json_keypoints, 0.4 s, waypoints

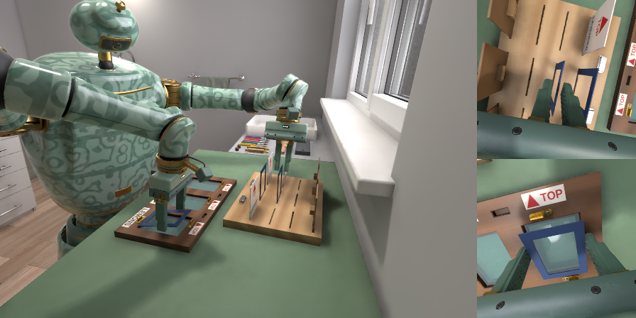R 495 -83 38, -8 -3 -100, 33 -94 0, 75. L 640 186 113, 11 -34 -93, -95 -30 0, 14. Base. Camera 926 -443 377, -53 78 -34, 82 57 2
{"right": {"points": [504.9, -79.1, 157.8, 479.8, -37.7, 38.2, 510.9, -127.3, 38.3]}, "left": {"points": [626.9, 227.3, 224.9, 623.3, 181.2, 112.9, 656.0, 191.6, 112.8]}, "base": [0.0, 0.0, 0.000]}

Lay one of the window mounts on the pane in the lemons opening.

{"right": {"points": [505.1, -78.8, 148.8, 476.4, -30.7, 29.3, 512.7, -134.3, 29.3]}, "left": {"points": [627.1, 228.5, 213.2, 629.9, 184.3, 101.2, 649.3, 190.2, 101.2]}, "base": [0.1, 0.1, 0.000]}
